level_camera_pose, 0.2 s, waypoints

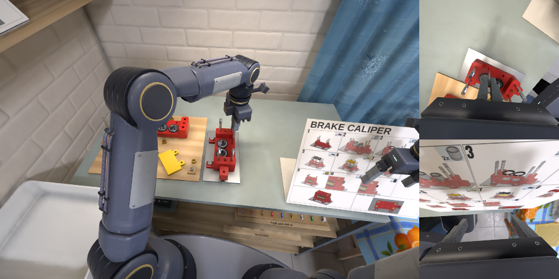R 493 471 239, 0 100 0, 100 0 -8, 100. L 93 495 471, 0 100 0, 28 0 -96, 5. Base. Head 12 50. Camera 1462, 0 77 64, 100 0 0
R623618310500600500600500492100 L523624368500600500528500404005 B500500500 E500500

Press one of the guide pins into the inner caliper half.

L523624368500600500528500404000
